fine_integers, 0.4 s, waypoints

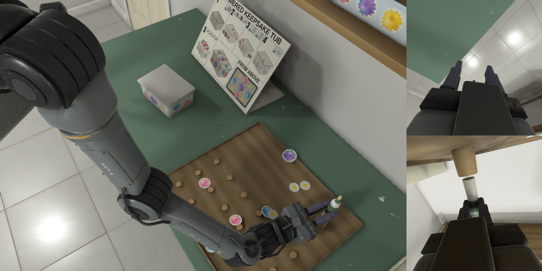R 270 -729 106, 71 -70 0, 70 71 0, 21. L 448 223 155, 1 0 -100, -100 4 -1, 56. Base. Camera -177 -557 923, 54 24 -81, 39 -92 -1
27045,-72881,10610,6055,14813,-6106,2142,44778,22333,15497,-21767,22587,-60,5554,0,0,0

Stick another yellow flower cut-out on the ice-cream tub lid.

27033,-72871,9656,6051,14828,-6103,43,44779,22321,15499,-21767,22587,-61,5554,4,6,0
